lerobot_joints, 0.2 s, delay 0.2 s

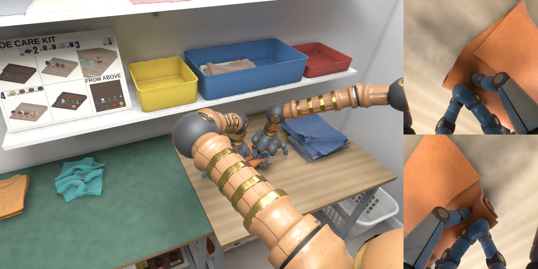R joints 17 92 -120 72 100 -57 -127, 807 -54 47, 7 5 -100, -100 0 -7, 13, tips 0 -16 180, 139 0 161, -1 17 181, 22 0 137. L joints 19 96 -125 76 104 -53 -129, 801 90 47, 8 -5 -100, 100 0 8, 14, tips 0 16 180, 139 0 161, 0 -18 181, 22 0 137. Torso joints 340. Base. Camera 79 498 920, 73 -26 -64, -33 -94 1
{"right_j1.pos": 16.8, "right_j2.pos": 92.4, "right_j3.pos": -119.9, "right_j4.pos": 72.5, "right_j5.pos": 100.3, "right_j6.pos": -57.2, "right_j7.pos": -127.1, "right_grip.pos": 7, "right_thumb_x.pos": 0.0, "right_thumb_y.pos": -15.6, "right_thumb_z.pos": 180.2, "right_index_x.pos": 139.3, "right_index_y.pos": -0.2, "right_index_z.pos": 161.0, "right_middle_x.pos": -0.7, "right_middle_y.pos": 17.0, "right_middle_z.pos": 180.9, "right_ring_x.pos": 22.4, "right_ring_y.pos": -0.2, "right_ring_z.pos": 137.3, "left_j1.pos": 19.1, "left_j2.pos": 95.7, "left_j3.pos": -124.5, "left_j4.pos": 75.8, "left_j5.pos": 103.9, "left_j6.pos": -53.2, "left_j7.pos": -128.5, "left_grip.pos": 7, "left_thumb_x.pos": 0.0, "left_thumb_y.pos": 16.0, "left_thumb_z.pos": 180.5, "left_index_x.pos": 139.4, "left_index_y.pos": 0.0, "left_index_z.pos": 161.3, "left_middle_x.pos": -0.2, "left_middle_y.pos": -17.7, "left_middle_z.pos": 181.4, "left_ring_x.pos": 22.4, "left_ring_y.pos": 0.1, "left_ring_z.pos": 137.4, "t1.pos": 339.7, "forward.pos": 0.0, "left.pos": 0.0, "turn_left.pos": 0.0}

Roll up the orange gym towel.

{"right_j1.pos": 17.3, "right_j2.pos": 94.1, "right_j3.pos": -120.9, "right_j4.pos": 75.2, "right_j5.pos": 99.5, "right_j6.pos": -55.5, "right_j7.pos": -124.9, "right_grip.pos": 0, "right_thumb_x.pos": 0.0, "right_thumb_y.pos": -12.4, "right_thumb_z.pos": 178.7, "right_index_x.pos": 138.9, "right_index_y.pos": -0.2, "right_index_z.pos": 161.3, "right_middle_x.pos": -0.4, "right_middle_y.pos": 13.4, "right_middle_z.pos": 178.8, "right_ring_x.pos": 22.3, "right_ring_y.pos": -0.2, "right_ring_z.pos": 137.7, "left_j1.pos": 19.2, "left_j2.pos": 97.3, "left_j3.pos": -125.4, "left_j4.pos": 77.6, "left_j5.pos": 103.5, "left_j6.pos": -52.0, "left_j7.pos": -126.9, "left_grip.pos": 0, "left_thumb_x.pos": 0.0, "left_thumb_y.pos": 12.3, "left_thumb_z.pos": 178.7, "left_index_x.pos": 139.3, "left_index_y.pos": 0.0, "left_index_z.pos": 161.2, "left_middle_x.pos": 0.3, "left_middle_y.pos": -12.1, "left_middle_z.pos": 179.0, "left_ring_x.pos": 22.6, "left_ring_y.pos": 0.2, "left_ring_z.pos": 137.1, "t1.pos": 341.8, "forward.pos": 0.2, "left.pos": -0.1, "turn_left.pos": 0.0}
